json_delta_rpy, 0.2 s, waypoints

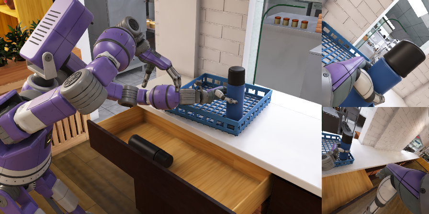R 482 56 537, 0 0 -100, 100 0 0, 96, tips 15 -12 123, 21 106 124, 4 106 125, -13 107 122. L 768 360 357, 95 -27 -15, -27 -96 0, 64, tips 15 -7 124, 21 -85 125, 4 -87 125, -13 -88 122. Camera 663 -921 991, -16 86 -48, 98 17 -2

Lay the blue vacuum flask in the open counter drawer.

{"right": {"position": {"x": -0.5, "y": -0.2, "z": 0.4}}, "left": {"position": {"x": -1.7, "y": -2.4, "z": 27.4}, "rotation": {"roll": 0.5, "pitch": 1.1, "yaw": -0.2}, "grip": 0.51, "thumb": {"thumb_x": 1.9, "thumb_y": -33.0, "thumb_z": -5.1}, "index": {"index_x": -0.1, "index_y": 18.4, "index_z": -1.8}, "middle": {"middle_x": 0.3, "middle_y": 9.4, "middle_z": -1.0}, "ring": {"ring_x": 0.4, "ring_y": 4.9, "ring_z": 0.0}}}
